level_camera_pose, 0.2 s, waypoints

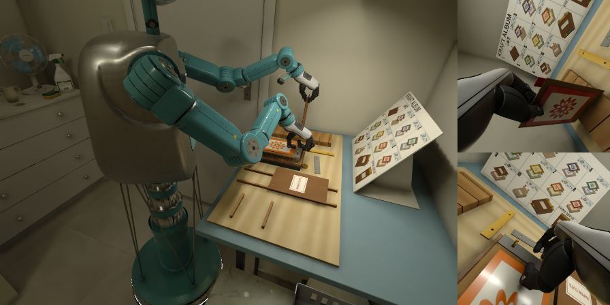R 285 482 803, 6 99 9, 91 -1 -41, 13, tips 17 27 107, 18 67 108, 6 44 70. L 357 338 1014, 18 91 38, -92 2 40, 0, tips 15 -41 124, 21 -53 125, 5 -54 126. Base. Camera 540, 0 52 85, 100 1 0
R571620451506599509591499459013t500500500i500500500m500500500 L589584503518591538408502540000t500500500i500500500m500500500 B500500500

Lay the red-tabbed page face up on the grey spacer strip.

Ri500499500m500499503 L588584501518591538408502540000t505460477i499525486m500516491
